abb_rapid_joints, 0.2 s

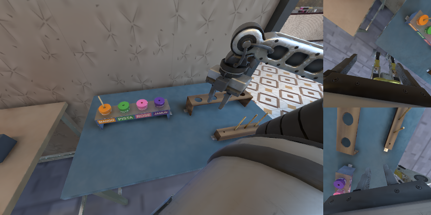R joints 106 106 -94 136 -85 101 -66, 244 -389 202, 1 0 -100, -99 -10 -1, 36. L joints 130 49 -101 112 122 -99 63, 357 188 351, 0 0 -100, 0 -100 0, 110. Torso joints 440. Base. Head -35 46. Camera 106 -46 494, 57 -40 -72, -57 -82 0
T_ROB_R: MoveAbsJ [105.9,106.3,-94.2,135.6,-85.1,100.6,-66.0], vmax, fine, tool0;
T_ROB_R: g_MoveTo 35.9;
T_ROB_L: MoveAbsJ [130.3,48.7,-101.0,111.9,121.8,-98.5,63.0], vmax, fine, tool0;
T_ROB_L: g_MoveTo 110.0;
Set_torso [439.5];
Set_base [0.0,0.0,0.0];
Set_head [-35.1,45.9];

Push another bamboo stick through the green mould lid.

T_ROB_R: MoveAbsJ [103.1,119.0,-93.0,134.7,-88.5,100.4,-79.8], vmax, fine, tool0;
T_ROB_L: MoveAbsJ [130.4,48.7,-100.9,111.7,121.9,-98.7,63.0], vmax, fine, tool0;
Set_torso [437.8];
Set_base [-0.1,0.0,0.0];
